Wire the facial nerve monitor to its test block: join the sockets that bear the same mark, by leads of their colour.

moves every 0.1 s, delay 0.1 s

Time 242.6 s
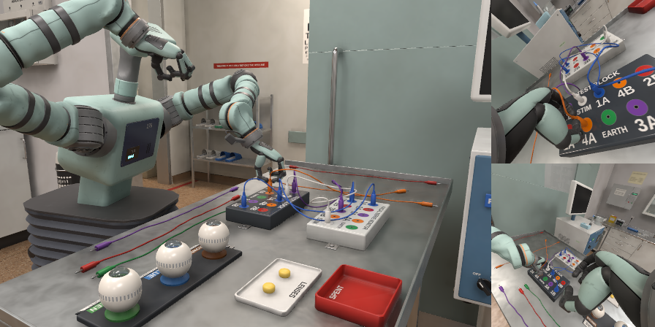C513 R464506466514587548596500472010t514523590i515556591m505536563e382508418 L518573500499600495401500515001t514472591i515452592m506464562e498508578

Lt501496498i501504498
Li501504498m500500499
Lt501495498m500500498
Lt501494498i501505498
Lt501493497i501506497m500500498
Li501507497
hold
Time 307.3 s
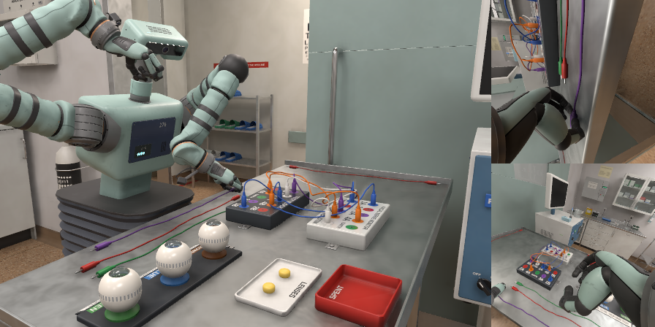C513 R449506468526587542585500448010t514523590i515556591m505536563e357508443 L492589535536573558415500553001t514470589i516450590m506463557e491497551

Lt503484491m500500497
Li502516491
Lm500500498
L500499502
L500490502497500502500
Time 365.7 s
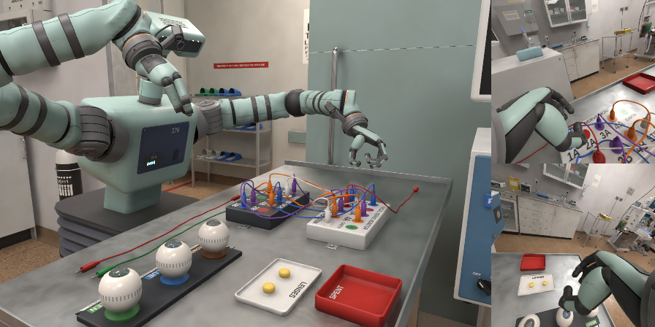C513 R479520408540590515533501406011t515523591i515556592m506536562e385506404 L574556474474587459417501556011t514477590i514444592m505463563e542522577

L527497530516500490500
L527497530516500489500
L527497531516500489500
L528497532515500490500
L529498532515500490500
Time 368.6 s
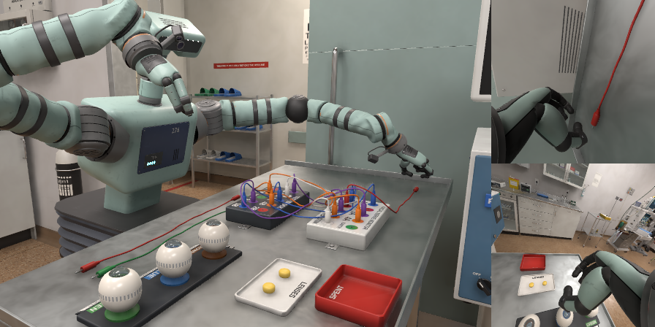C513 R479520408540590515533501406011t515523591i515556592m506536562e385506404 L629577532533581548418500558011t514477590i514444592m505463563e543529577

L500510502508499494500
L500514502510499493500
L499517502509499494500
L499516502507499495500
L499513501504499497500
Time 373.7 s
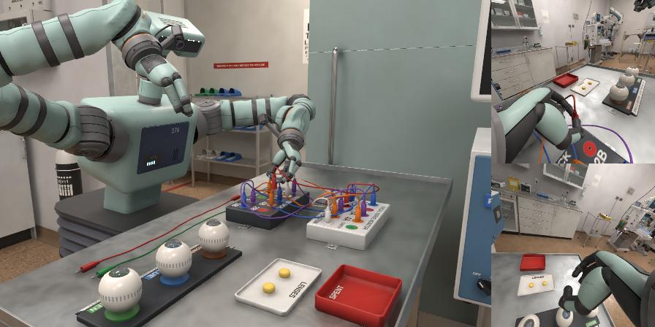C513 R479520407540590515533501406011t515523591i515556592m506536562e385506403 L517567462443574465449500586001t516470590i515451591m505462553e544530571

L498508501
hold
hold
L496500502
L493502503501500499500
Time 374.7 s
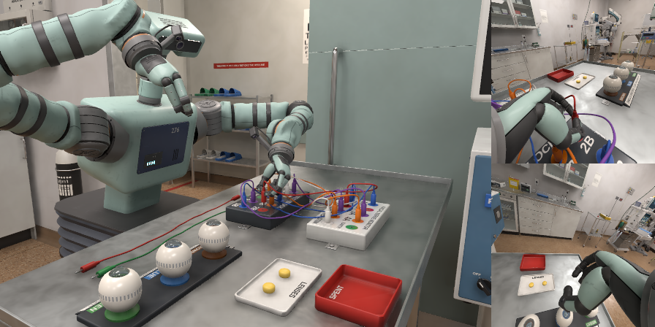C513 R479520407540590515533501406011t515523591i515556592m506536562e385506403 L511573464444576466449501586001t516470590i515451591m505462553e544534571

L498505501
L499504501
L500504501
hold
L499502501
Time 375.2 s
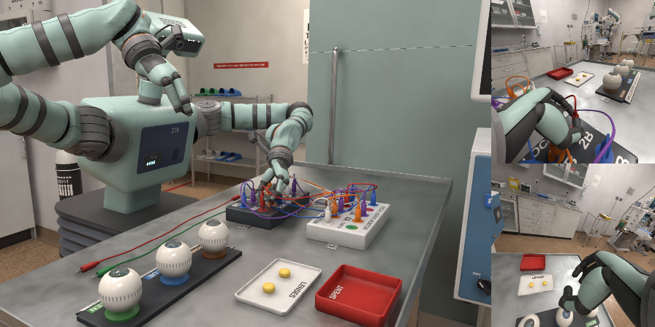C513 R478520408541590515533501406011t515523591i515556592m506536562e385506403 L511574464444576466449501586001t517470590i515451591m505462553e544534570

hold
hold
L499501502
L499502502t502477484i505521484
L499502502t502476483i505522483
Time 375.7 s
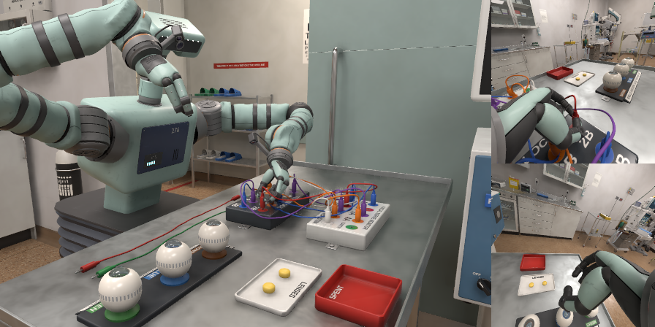C513 R479520408540590515533501406011t515523591i515556592m506536562e385506403 L511575464444576466449501586001t517470590i515451591m505462553e544535570

Lt502475482
Li505523482
hold
hold
L498503501
L498504501
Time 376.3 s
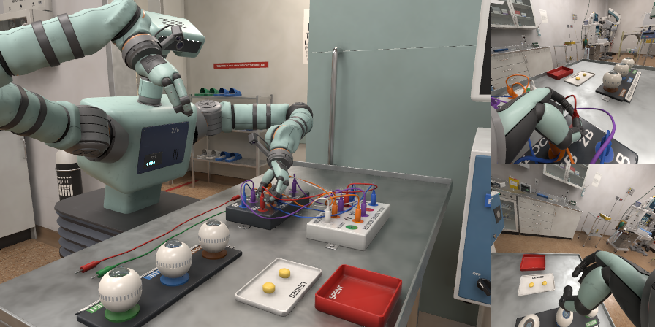C513 R479520408540590515533501406011t515523591i515556592m506536562e385506403 L511575464444576466449501586001t517470591i516451592m505462553e544535571

L498506501
L499507501
L499508501
L498507501
L499507501
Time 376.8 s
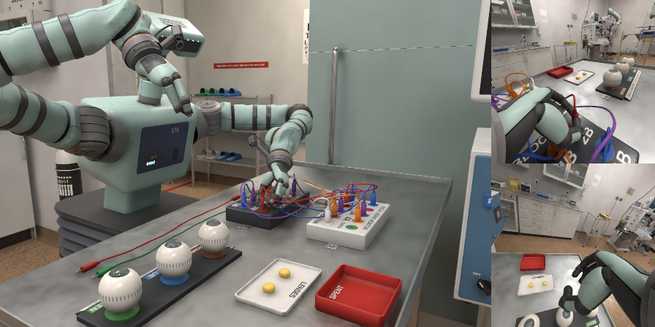C513 R479520407540590515533501406011t515523591i515556592m506536562e385506403 L511577464444576466449501586001t517470591i516451592m505462553e544536571

L499507501
L499507501
L499507501
hold
hold
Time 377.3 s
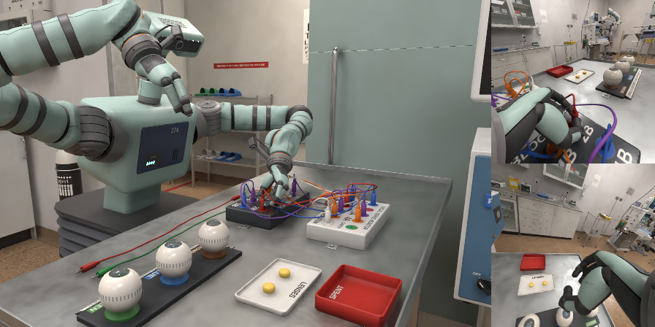C513 R479520408540590515533501406011t515523591i515556592m506536562e386506403 L511578465444576466449501586001t517470591i516451592m505462553e544537571

L498504501
L498505501
L499506501
L499507501
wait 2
L498504501
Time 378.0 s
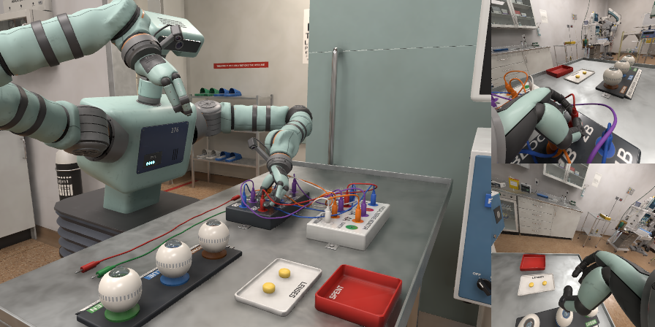C513 R478520408541590515533501406011t515523591i515556592m506536562e386506403 L511578465444576466449501586001t517470590i516451591m505462553e544537571

L498501501t500481488i503518488m500501502
L498500501t499494496i501506496m500500505
L499499501t498504500i499496500m500502507
L501495503t498506500i499495500m500501507
L504490505t497507501i498494501
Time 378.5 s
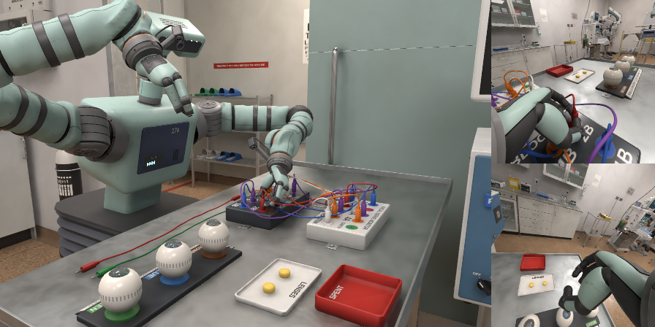C513 R479520407540590515533501406011t515523591i515556592m506536562e385506403 L511578465444576466449501586002t516471590i515449591m505464559e544536571

L508481507t498505500i499497500
L511473508t498504500i499498500
L512464509t500501500i500499500
L511457510500499500500
L511454515502498498500
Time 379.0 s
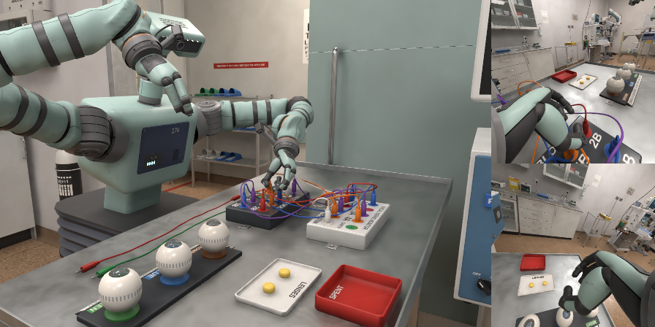C513 R479520408541590515533501406011t515523591i515556592m506536562e385506403 L517561469444576466448501586011t514478591i514444592m505464562e543525577

L513454521503497495500
L514456526504495494500
L515458529505494493500
L517463533506493492500
L519467537507493492500
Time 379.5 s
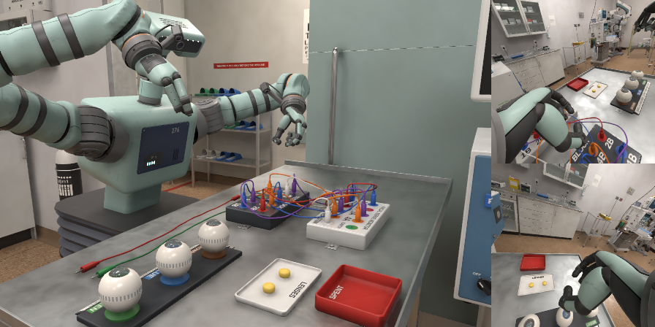C513 R479520408541590515533501406011t515523591i515556592m506536562e385506403 L525540481456583467441501581011t514477591i514444592m505464562e537511591

L521473540508492491500
L522477542509491490500
L522480543510491490500
L523482543510491491500
L524484543511490491500
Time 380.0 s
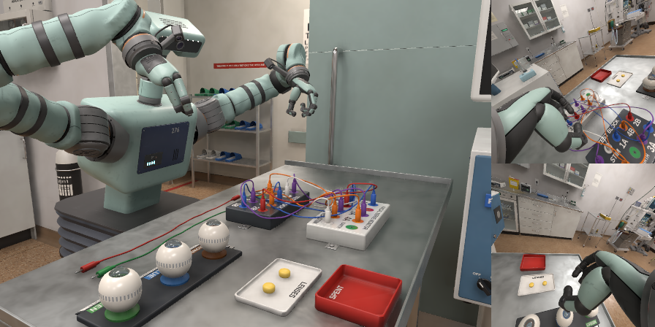C513 R479520408540590515533501406011t515523591i515556592m506536562e385506403 L538528504476594475429501571011t514477591i514444592m505464562e528505605

L524486543511490491500
L525487543512490492500
L524488543512491492500
L521490538511492493500
L517492531509493494500
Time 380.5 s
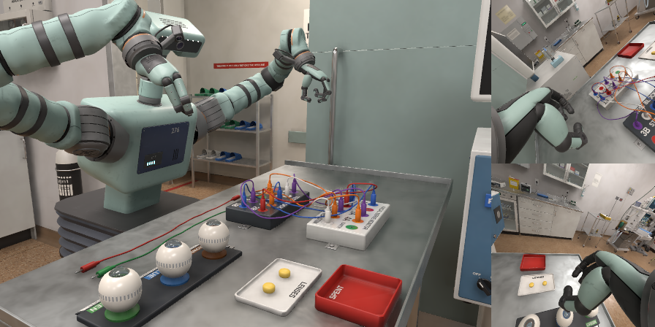C513 R479520408540590515533501406011t515523591i515556592m506536562e385506403 L552521527493599491418500557011t514477591i514444592m505464562e522504614

L513494522507495496500
L509496515505496497500
L504497508
hold
hold
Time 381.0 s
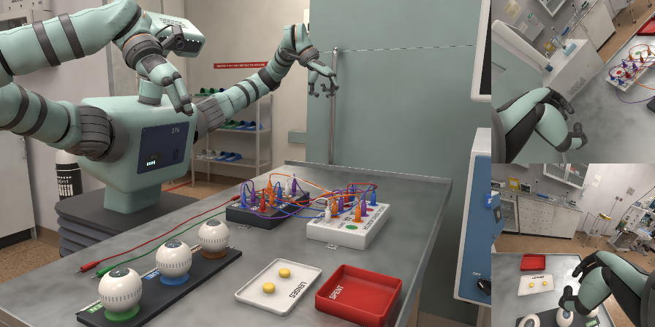C513 R479520408540590515533501406011t515523591i515556592m506536562e385506403 L557519537499600500414499551011t514477591i514444592m505464562e521504615

hold
B498498501
B493493505
B486485509
B479476514
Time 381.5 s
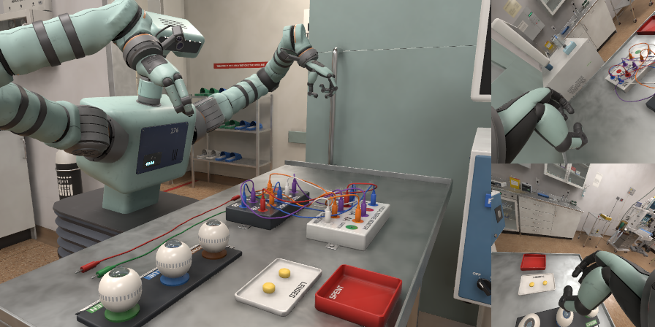C513 R478520408540591515534501406011t515523591i515556592m506536562e383506402 L554520538499600500413499550011t514477591i514444592m505464562e515504616

B473469518
B468463522
B464458525
B460454528
B458451529
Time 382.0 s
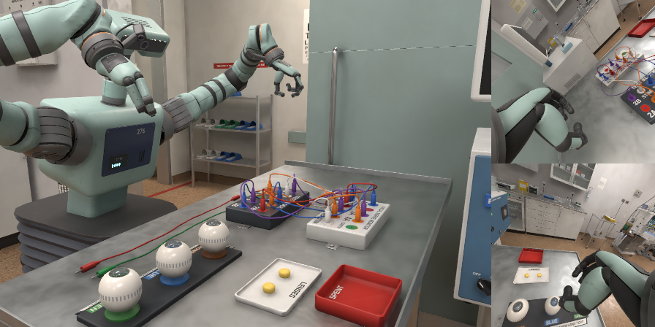C513 R459520404538590519543501410011t515523591i515556592m506536562e368506390 L522519541499600500409499541011t514477591i514444592m505464562e481504615

B457450530
B458451529
B459453528
B462457526
L501500501 B466461523
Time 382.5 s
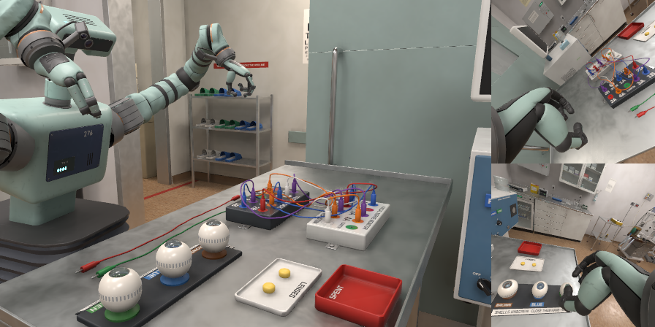C513 R440520397536590524553501415011t515523591i515556592m506536562e352506374 L488518540500600500405500531011t514477591i514444592m505464562e439504609

B471467520
B477474516
B484481511
B491489506
hold
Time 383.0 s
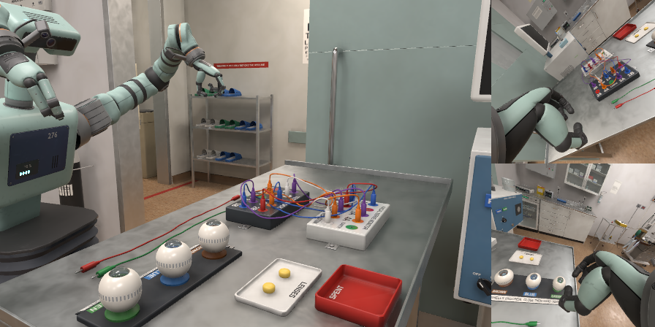C513 R432520393535590525557501418011t515523591i515556592m506536562e344506365 L474518538500600500404500527011t514477591i514444592m505464562e419504605

hold
hold
hold
hold
hold
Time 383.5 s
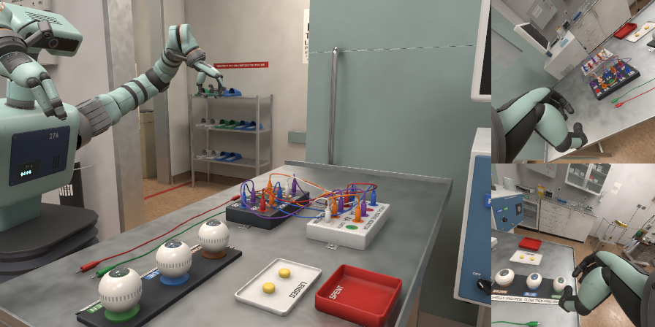C513 R433520394535590525556501417011t515523591i515556592m506536562e344506366 L475519539499600500404499527011t514477591i514444592m505464562e419504605

hold
hold
hold
hold
R499503502498499502500
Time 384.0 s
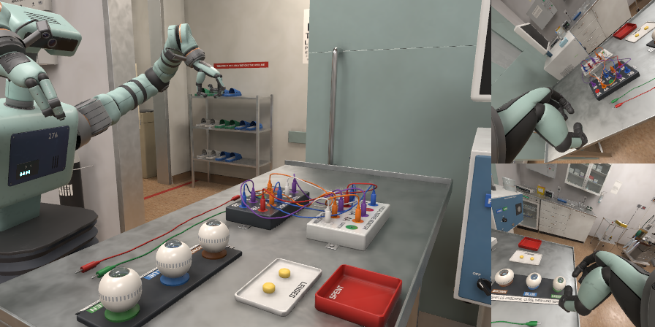C513 R433520394535590525556501417011t515523591i515556592m506536562e344506366 L475519539499600500404499527011t514477591i514444592m505464562e419504605

R500509503496497505500
R502515504494495509500
R504520506492494511500
R505523507490494511500
R505525507489493512500
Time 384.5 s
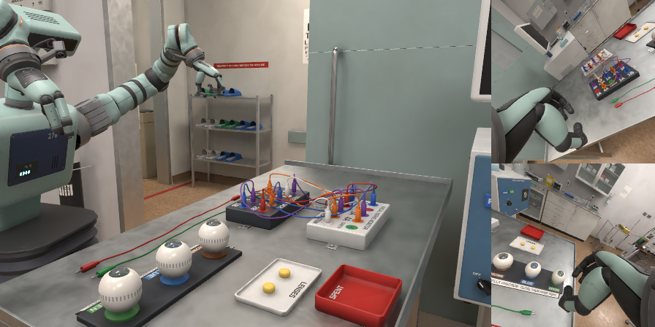C513 R435531397515598513565500424011t515523591i515556592m506536562e352506366 L475519539499600500404499527011t514477591i514444592m505464562e419504605

R504526508489493512500
R504527508489493512500
R504528508488493512500
R505528508488493511500
R505529509488493510500
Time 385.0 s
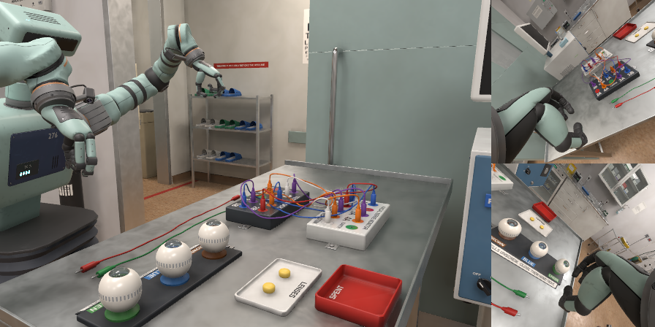C513 R437546400494600494573501432011t515523591i515556592m506536562e366505368 L475519539499600500404499527011t514477591i514444592m505464562e419504605

R504530509487492510500
R504530509487492510500
R504531509487493510500
R504532509486493510500e534499518
R504533509487493509500e533497521
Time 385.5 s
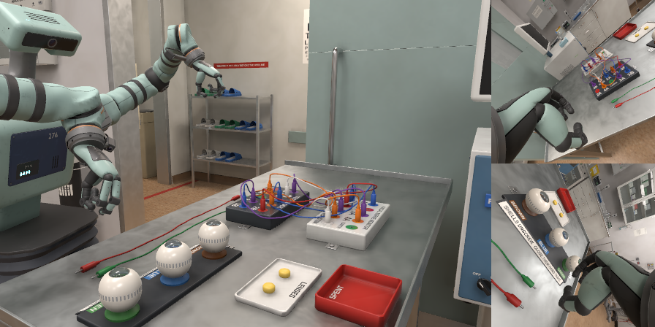C513 R439566404476590464583500444011t515523591i515556592m506536562e383505375 L475519539499600500404499527011t514477591i514444592m505464562e419504605

R503529507488494507500e530497522
R502525506490495505500e526498521
R501519504493496503500e520499518
R500513502496498502500
R500506501498499501500
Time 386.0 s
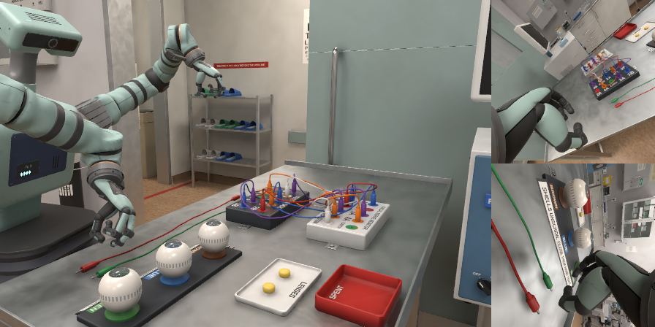C513 R441577406472582450587500450011t515523591i515556592m506536562e396504385 L475519539499600500404499527011t514477591i514444592m505464562e419504605

hold
hold
hold
R498501499498500502500
R498505498495499503500e509497511
R497511498492498504500e514496517
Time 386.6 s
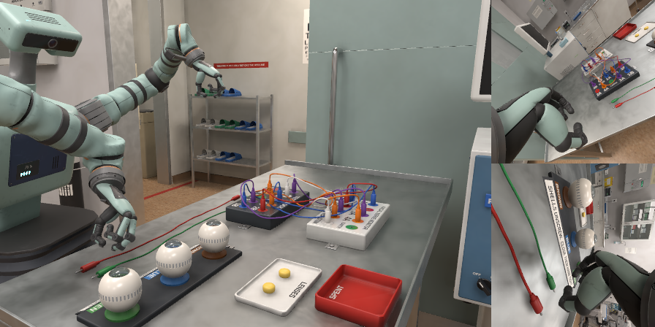C513 R441578406470580447587500451011t515523591i515556592m506536562e398504388 L475519539499600500404499527011t514477591i514444592m505464562e419504605

R497515498490498506500
R497517497491499505500
R498516497493499503500
R498512498496499502500
R498508499
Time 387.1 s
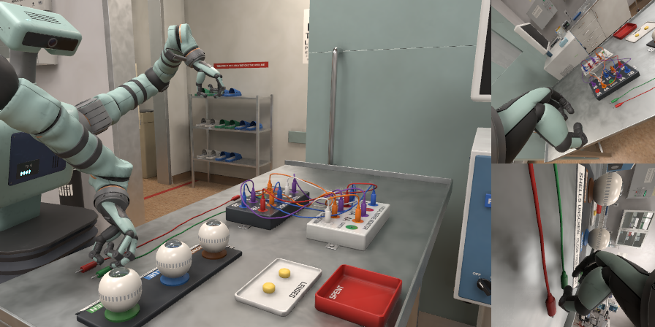C513 R440587404465568435588500453011t515523591i515556592m506536562e406506396 L475519539499600500404499527011t514477591i514444592m505464562e418504605

R498504500
R498501500500500500500
hold
Rt501500500
Rt501504499i501496499
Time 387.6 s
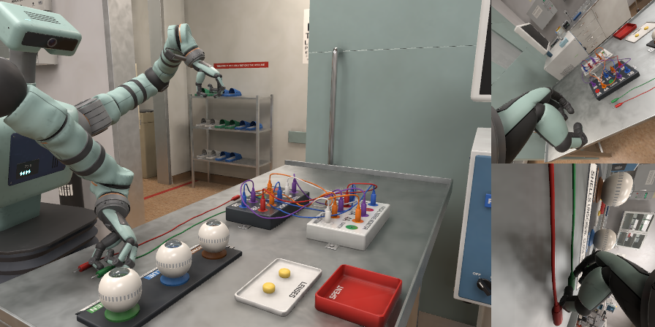C513 R439588404465567435588500453010t514523590i515556591m506536562e407507396 L475519539499600500404499527011t514477591i514444592m505464562e418504605

Rt501509497i501492497m500500498
Rt502512495i502489495m500500497
Rt502512495i502490495
Rt501509496m500500497
Rt501508497i501493497
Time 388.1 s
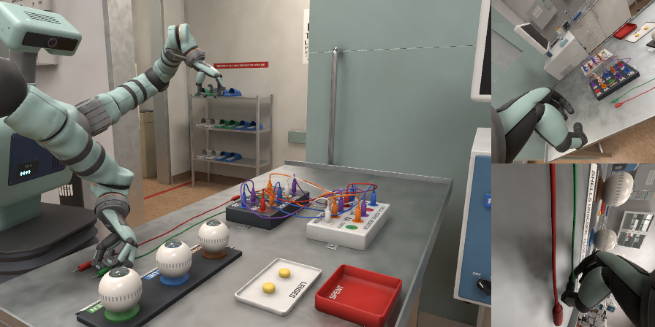C513 R439588404465567435588500453001t515530589i516551590m506537559e407507396 L475519539499600500404499527011t514477591i514444592m505464562e418504605

Rt501508496i501491496m500500497
Rt500504498i500495498
Rt500503498m500500497
Rt501505498i501494498
Rt501507498i501493498m500500498
Rt501508497i501492497m500501498
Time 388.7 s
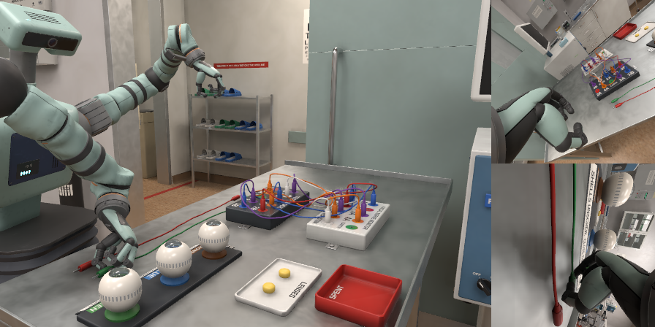C513 R440588404465567435588500453001t515530589i515550590m506537554e407507396 L475519539499600500404499527011t514477591i514444592m505464562e418504605

R499494500501500499500t502510495i502490495
R500485501504500498500t501510495
R504475504508501496500t501507497i501493497
R508468509511502494500
R513465514513502493500i500493496
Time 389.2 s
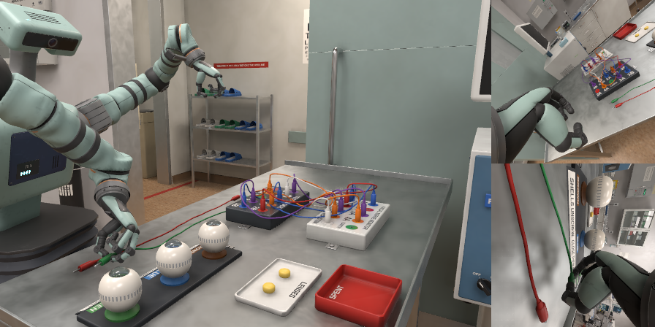C513 R443577408470578445588500452001t515530590i515550591m506538553e401502392 L475519539499600500404499527011t514477591i514444592m505464562e418504605

R518465519514502492500t501508496i501492496
R522467523515502491500
R524469526515502491500t501509496i502491496e499501498
R524471528515502491500t501511494i502489494
R525474529515502491500t502513493i503488493
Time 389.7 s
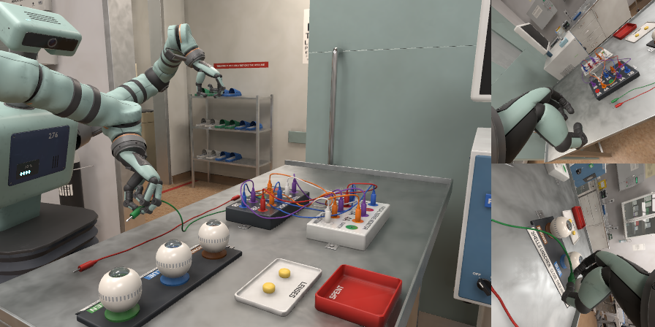C513 R456561423482594471586500448001t515530590i515550591m506538553e398499391 L475519539499600500404499527011t514477591i514444592m505464562e419504605

R527477530515502491500t502515492i503486492
R528480530515502490500t502517490i503485490
R528483532515502490500t503518489i504483489
R529485533515502490500i504483488
R530488533514502490500
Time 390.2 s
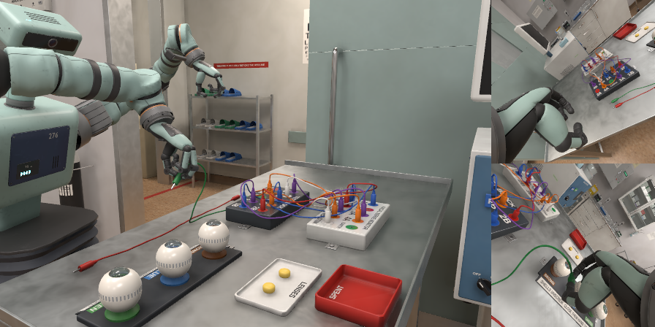C513 R472552439497600496583501445001t515530590i515550592m506538553e405502397 L475519539499600500404499527011t514477591i514444592m505464562e419504605

R531491534514502489500
R531494535514502489500
R531496535514502489500
R531499535514502489500e520525522
R531501536514502490500
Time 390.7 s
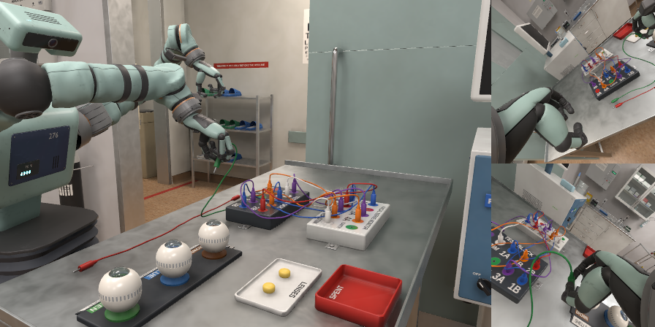C513 R490549460516596522581500442001t515530590i515550591m506538553e414511407 L475519539499600500404499527011t514477591i514444592m505464562e419504605

R531504535514502489500
R531508535514502488500
R530514533514502488500
R527522531514502488500e510530523
R521527525512502489500e507526519
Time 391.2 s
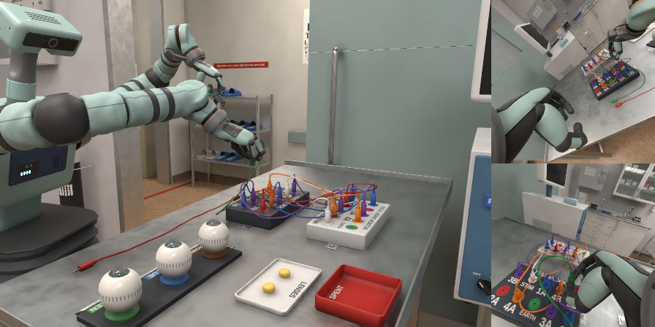C513 R509555479535583544579500438001t515530590i515550591m506538553e422524421 L475519539499600500404499527011t514477591i514444592m505464562e419504605

R513529517510501491500e505520513
R506527509507500494500e502513507
R501520503504500496500e501510503
R499512500t501514492i503486491
Rt500510495i502490494m500501499
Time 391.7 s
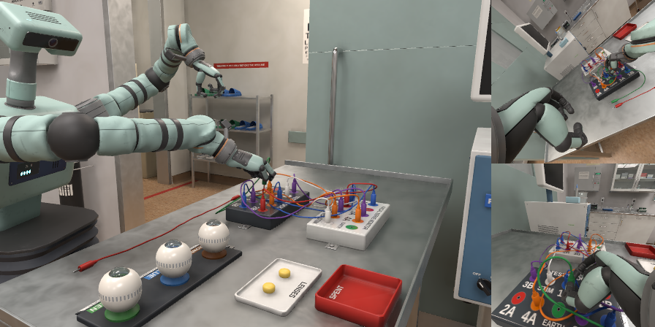C513 R513568484543573553578499437001t515530590i515549591m506538553e423531424 L475519539499600500404499527011t514477591i514444592m505464562e419504605

Rt500508496i502492495
hold
R498499499m500500501
hold
hold
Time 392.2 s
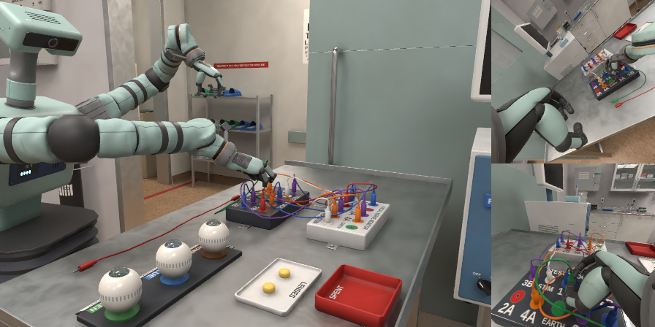C513 R513568484543574553578499437001t515530590i516549591m506538553e423531424 L475519539499600500404499527011t514477591i514444592m505464562e419504605

hold
R498497502
R497496505499500501500
R496498508498500502500
R495500510
R496504510499500501500
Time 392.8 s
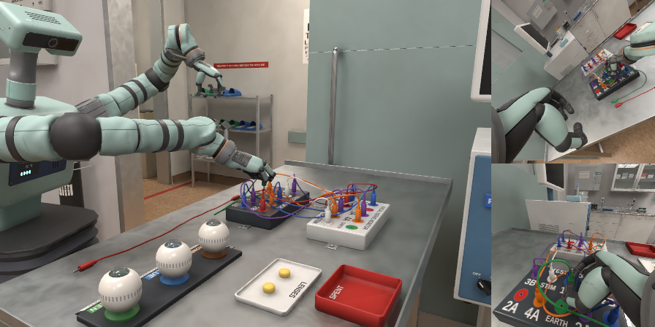C513 R512568488541575551578500437001t515530590i516549591m506538553e423530427 L475519539499600500404499527011t514477591i514444592m505464562e419504605

R497508508
R497508505e501501508
R497506502e501498506
R498505500
R498504500
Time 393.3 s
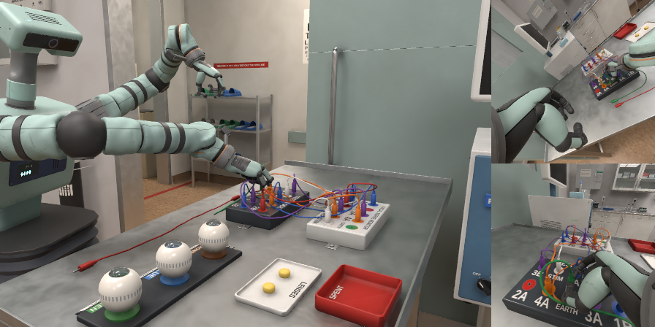C513 R512573491541576551578500437001t515530590i516549591m506538553e424530430 L475519539499600500404499527011t514477591i514444592m505464562e419504605

R498504500
R498503499
R498502499
Rt501510495i501490494
Rt501512494i501488493
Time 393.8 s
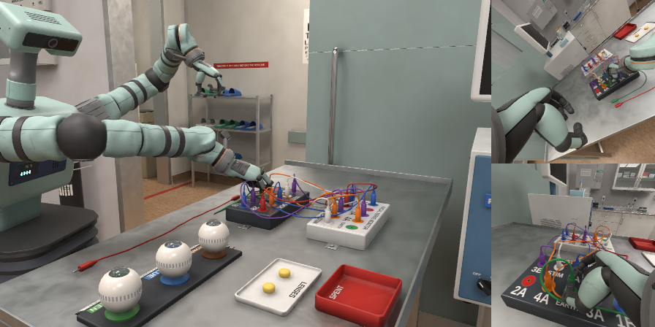C513 R512575491541576551578500437001t515530590i516550591m506538553e424531430 L475519539499600500404499527011t514477591i514444592m505464562e419504605

Rt502514492i502487492
Rt502515491i501485490
R499500499t504521486i502481486
R499501499t504524483i504479483
R499502499i504478483
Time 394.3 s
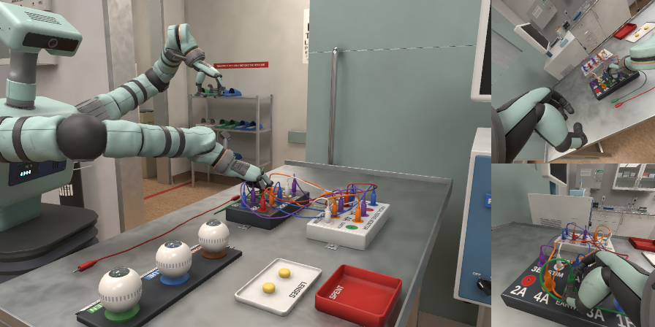C513 R512575491541576551578500437001t515530590i516549591m506538553e424532430 L475519539499600500404499527011t514477591i514444592m505464562e419504605

Ri505478483
hold
hold
R499503500
R499504500
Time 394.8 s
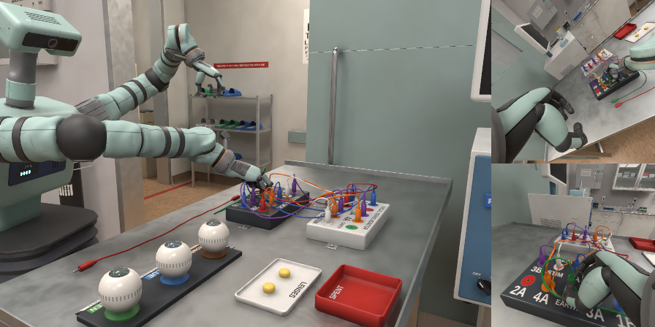C513 R512575491541576551578500437001t515530591i516549591m506538553e424532430 L475519539499600500404499527011t514477591i514444592m505464562e419504605

R499505500
R498505500
R498507500
R499508500
R499508500
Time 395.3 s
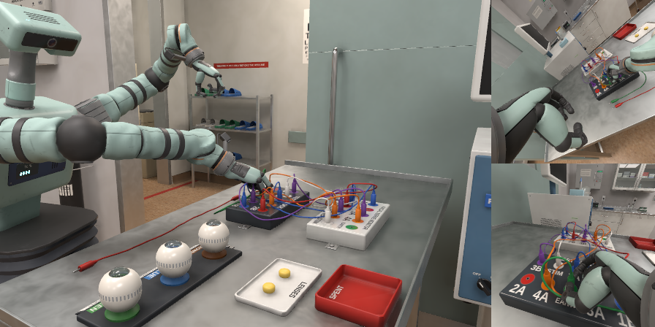C513 R512577490541576551578500437001t517530591i515549591m506538553e424533430 L474519539499600500404500527011t514477591i514444592m505464562e419504605

R499507500
Rt502525481
hold
hold
hold
